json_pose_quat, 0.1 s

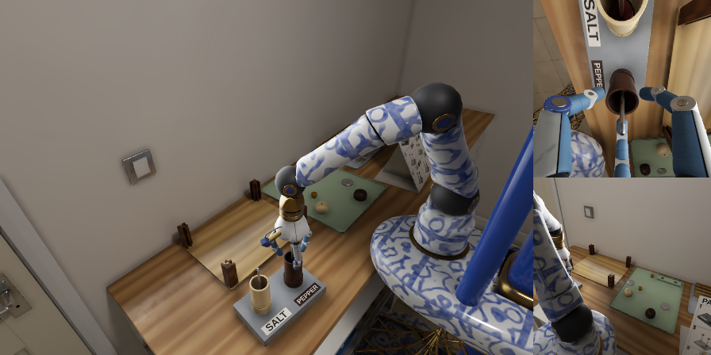R 333 347 148, 0 -1 -100, 81 -59 0, 57, tips 0 -37 146, 31 18 146, -31 18 146. Base. Camera -47 794 812, 59 -58 -56, -72 -69 -6
{"arm": {"position": [0.333, 0.347, 0.148], "rotation": [0.003, 0.892, 0.453, -0.002], "gripper": 0.057, "thumb": [0.000, -0.037, 0.146], "index": [0.031, 0.018, 0.146], "middle": [-0.031, 0.018, 0.146]}, "base": [0.000, 0.000, 0.000]}

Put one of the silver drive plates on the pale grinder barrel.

{"arm": {"position": [0.336, 0.336, 0.198], "rotation": [0.003, 0.892, 0.453, -0.003], "thumb": [0.000, -0.038, 0.146], "index": [0.032, 0.018, 0.146], "middle": [-0.032, 0.019, 0.146]}}
